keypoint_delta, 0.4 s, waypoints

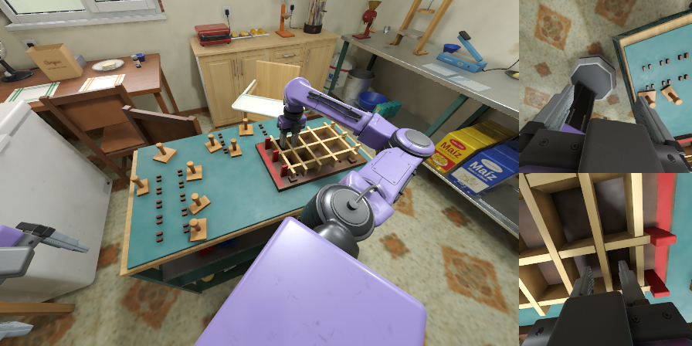R 118 480 542, 0 100 0, -94 0 -35, 41. L -321 310 32, 0 100 0, 16 0 99, 94. Base. Head -52 52. Camera 560, 0 78 62, 100 0 0

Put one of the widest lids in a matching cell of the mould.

R444448549504500503495500499 L499500499
